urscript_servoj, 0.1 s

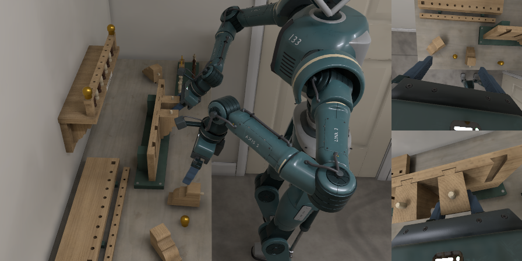R joints 60 40 -97 112 10 -71 92, 492 -136 101, 71 1 -70, 1 -100 0, 44. L joints 31 80 -26 130 75 -83 34, 396 330 268, 35 -5 -93, -18 -98 -1, 110. Torso joints 483. Base. Camera 376 1169 1094, 1 -77 -64, -100 -3 2
servoj([1.0501, 0.7056, -1.6962, 1.9595, 0.1813, -1.2313, 1.6006]) # right
rq_move(152) # right
servoj([0.5371, 1.3970, -0.4509, 2.2646, 1.3039, -1.4402, 0.5855]) # left
rq_move(0) # left
set_torso([0.483])
set_base([0.000, 0.000, 0.0000])

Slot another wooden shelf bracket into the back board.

servoj([1.0503, 0.7045, -1.6971, 1.9580, 0.1899, -1.2318, 1.5971]) # right
rq_move(124) # right
set_base([0.000, 0.000, 0.0001])
